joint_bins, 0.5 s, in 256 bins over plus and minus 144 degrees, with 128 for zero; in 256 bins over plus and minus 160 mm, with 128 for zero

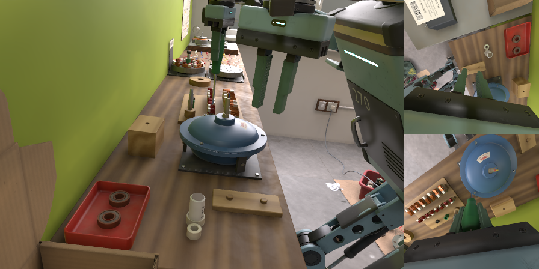R joints 133 32 -81 101 -75 103 -91, 477 -131 245, -1 1 -100, 29 96 0, 27. L joints 155 60 -101 122 -65 97 122, 399 268 257, 1 -1 -100, 87 -50 1, 22. Torso joints 374. Base. Camera 484 689 387, 1 -91 -42, -99 -5 9

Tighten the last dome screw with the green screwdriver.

128 127 126 125 127 127 114 0 128 128 128 128 128 128 128 50 129 128 128 128
